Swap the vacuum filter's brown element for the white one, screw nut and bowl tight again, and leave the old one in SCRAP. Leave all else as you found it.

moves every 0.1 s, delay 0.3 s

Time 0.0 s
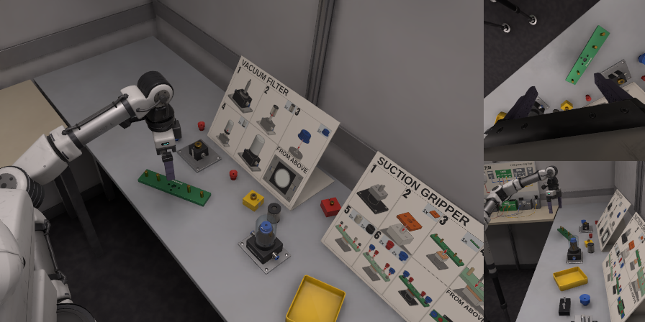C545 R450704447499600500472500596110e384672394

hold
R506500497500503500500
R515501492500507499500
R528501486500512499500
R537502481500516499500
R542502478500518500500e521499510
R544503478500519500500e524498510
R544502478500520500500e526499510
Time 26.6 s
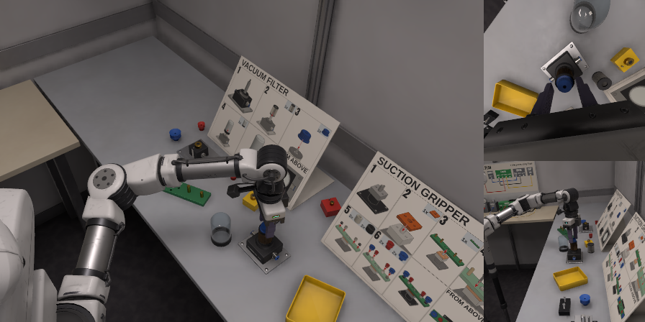C545 R516727413499600500475500597044e428686409

hold
R500500500500500500470
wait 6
R500500500500490500500
R500500500500478500500e500495499
R500500500500463500500
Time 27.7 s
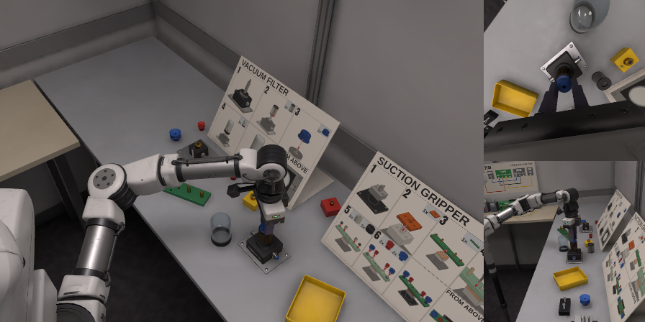C545 R516727413499600500475500597026e428686409

R500500499499451500500e498489497
R500500499499444500500
R500499499499443500500e498486496
R500499499499443500500
R501499499499443500500e498487496
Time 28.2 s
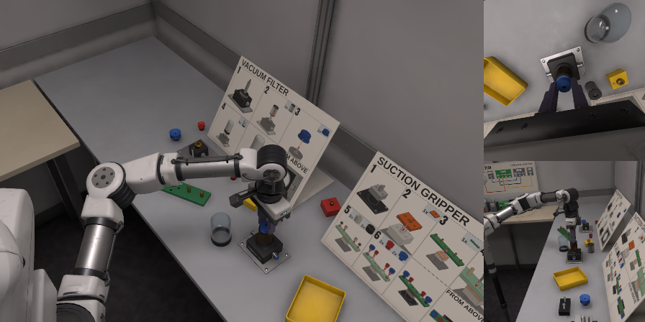C545 R516727413499600500435499576025e428683408

R501499499499443500500
R501499499499443499500e499485495
R502499499499443499500e499497499
R502499499499443499500
R502499499499444499500
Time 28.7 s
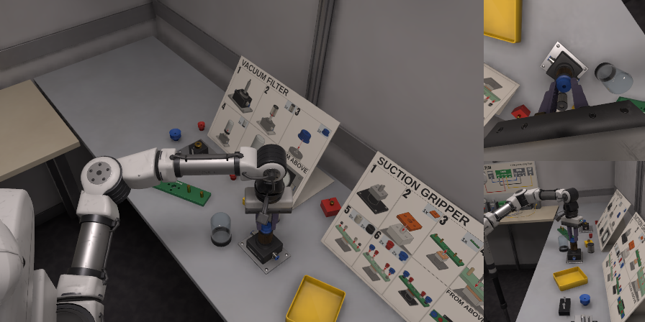C545 R515727414499600500401499487025e427677406

R502499499499447499511
R503499499499465499500
hold
R501500500500497500500
R499500501500503500500
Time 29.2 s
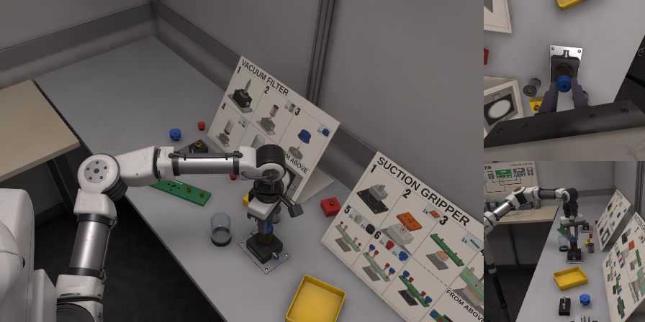C545 R515727413500600500454500411025e426674405

R499500500500523500500e500505502
R500500500500544500500
R500501500501556500500e501512504
R500501500501558500500
R500500500501559500500e501512504
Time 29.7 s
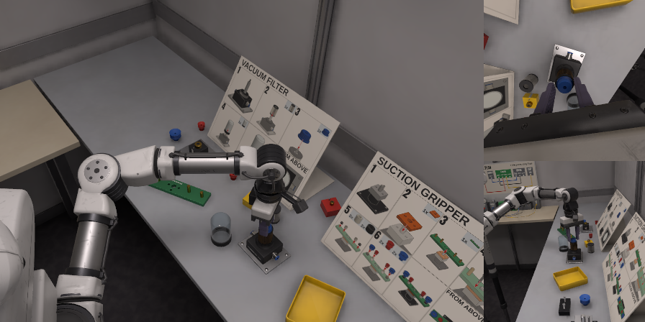C545 R516727413500600500456500410036e426674405

R500500500500559500500
R500500500500558500500e501511503
R500500500500558500500
R500500500501558500500e502509502
R500500500501559500500
